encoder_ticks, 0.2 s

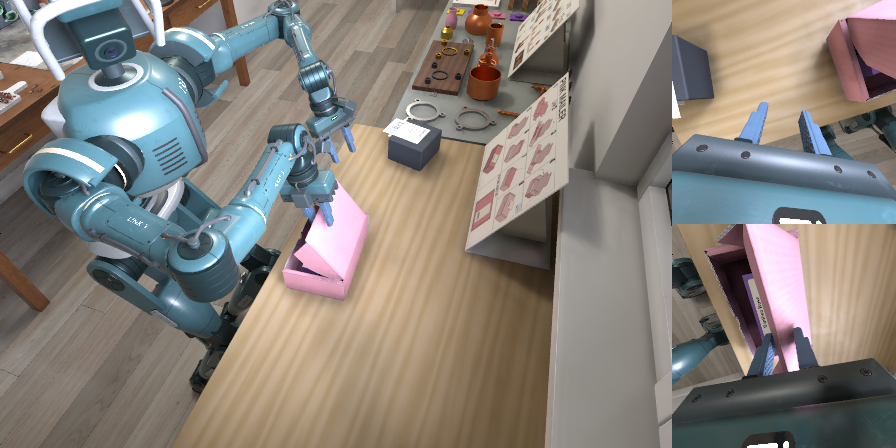R joints 93 23 -91 111 80 -89 1, 420 -36 157, 23 -1 -97, 97 -6 23, 27. L joints 88 67 -92 130 72 -74 25, 409 226 130, 32 -10 -94, -63 -77 -13, 44. Torso joints 332. Base. Camera 637 -658 862, -19 65 -74, 97 23 -5
3107,2313,1013,3313,2954,1034,2063,27,3046,2806,1003,3525,2872,1206,2337,44,332,0,0,2048

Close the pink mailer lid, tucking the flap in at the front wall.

3101,2312,968,3406,2833,1037,2166,26,3047,2853,1001,3504,2873,1232,2162,44,331,0,0,2048
